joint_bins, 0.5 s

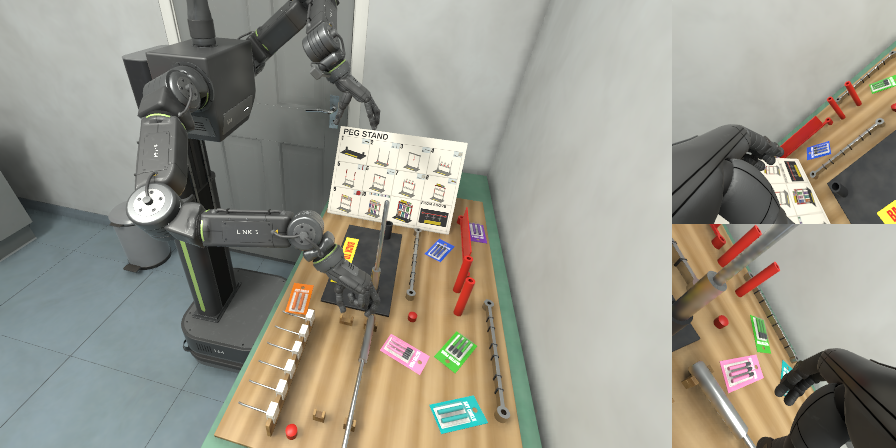R joints 27 58 -27 87 38 -52 9, 578 -471 139, 10 -30 -95, 99 8 9, 38, tips 12 14 104, 20 65 105, 6 64 105, -9 34 55, -18 33 50. L joints 131 4 -113 97 91 -67 92, 493 -81 386, 0 0 -100, -100 0 0, 81, tips 13 10 103, 18 -89 104, 3 -90 105, -11 -90 102, -24 -88 86. Torso joints 810. Base. Camera 615 -930 706, -15 78 -60, 98 21 4

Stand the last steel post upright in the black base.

163 93 129 28 185 139 65 121 128 128 128 128 128 128 128 128 128 128 128 128 128 128 128 128 128 128 129 128 128 128 255 128 128 128 128 128 128 128 128 128 128 128 128 128 128 128 128 128 128 128
